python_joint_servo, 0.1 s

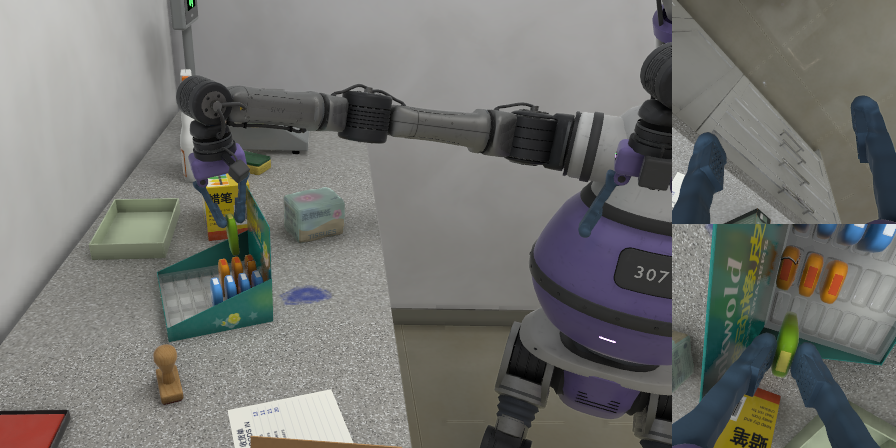R joints 105 64 -88 35 -97 111 -73, 448 -701 135, -9 9 -99, 68 -72 -13, 14. L joints 123 -4 -94 67 -57 97 -108, 437 -82 240, 0 0 -100, 0 100 0, 100. Torso joints 196. Camera 1213 -183 607, -82 -34 -47, -39 92 2
right.servo_j([1.836, 1.113, -1.544, 0.605, -1.688, 1.943, -1.277])
right.gripper.move(0.014)
left.servo_j([2.150, -0.078, -1.645, 1.171, -0.992, 1.686, -1.881])
left.gripper.move(0.100)
torso.move(0.196)

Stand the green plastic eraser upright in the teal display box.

right.servo_j([1.769, 1.113, -1.540, 0.591, -1.646, 1.939, -1.279])
right.gripper.move(0.010)
left.servo_j([2.150, -0.077, -1.645, 1.173, -0.992, 1.686, -1.880])
